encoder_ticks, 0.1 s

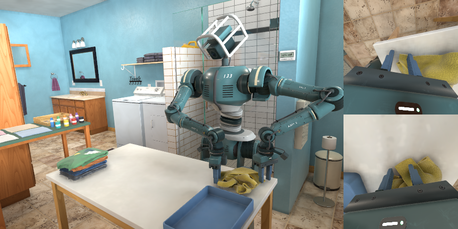R joints 64 -9 -97 69 67 -78 -24, 379 127 859, -1 1 -100, -96 -26 0, 42. L joints 54 77 -99 128 53 -62 -53, 260 307 858, 1 -1 -100, 91 -41 1, 35. Torso joints 495. Base. Camera 1281 612 1382, -76 -62 -20, -62 78 -5
2771,1947,947,2831,2806,1155,1778,42,2662,2928,920,3505,2649,1347,1445,35,495,0,0,2048

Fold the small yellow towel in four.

2767,1950,942,2835,2799,1161,1783,42,2663,2917,920,3494,2655,1342,1443,36,494,0,0,2048
